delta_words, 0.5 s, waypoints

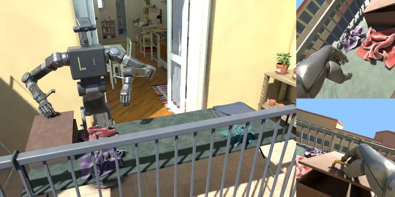R -683 677 1269, 58 72 -38, 20 -58 -79, 0, tips 17 42 123, 26 52 125, 4 46 122, -12 47 121, -27 49 110. L -190 640 1321, 0 100 0, 22 0 98, 31, tips 15 -23 124, 21 -69 126, 4 -70 125, -12 -70 121, -27 -73 110. Base. Camera 1623, -2 42 91, 100 4 0

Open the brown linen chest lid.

R right 6 up 51 near 17 tipaway 8 tipleft 2t501522490i493483492m500499500r500501500l499501500 L away 1 tipaway 0t500500500m500500500r500501500 B500500500
